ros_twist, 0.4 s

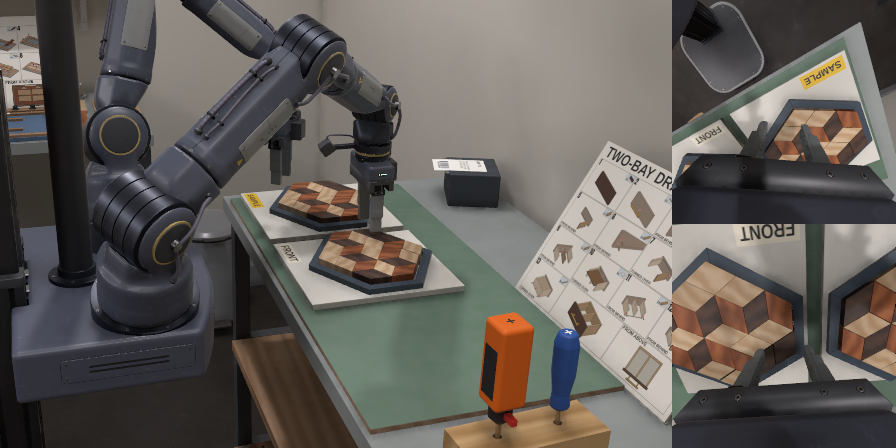R 508 95 73, 0 0 -100, 1 100 0, 55. L 383 268 114, -1 0 -100, 56 83 0, 46. Base. Camera -65 -1374 707, 30 87 -38, 95 -32 3

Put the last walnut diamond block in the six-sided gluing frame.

right_twist: {linear: {x: -0.024, y: -0.134, z: 0.071}, angular: {x: 0.00, y: 0.00, z: 0.00}}
right_gripper: {position: 0.056}
left_twist: {linear: {x: 0.000, y: 0.000, z: 0.000}, angular: {x: 0.00, y: 0.00, z: 0.00}}
left_gripper: {position: 0.046}
cmd_vel: {linear: {x: 0.000, y: 0.000}, angular: {z: 0.000}}
